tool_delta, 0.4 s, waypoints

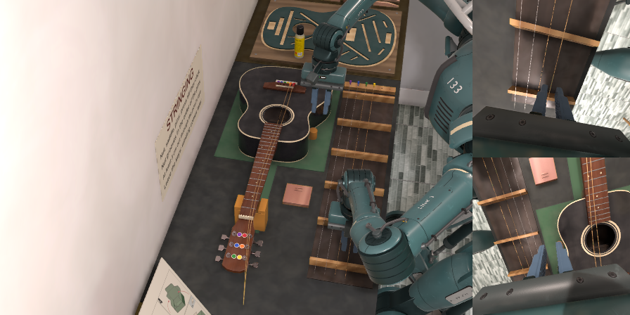R 199 1237 1502, -5 99 -13, -97 -1 24, 20. L 241 1328 1101, 0 100 -1, 97 -1 -23, 16. Base. Camera 2086, -1 69 73, 100 2 0

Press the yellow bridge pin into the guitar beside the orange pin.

R361436482500489499500 L500500500 B500500500
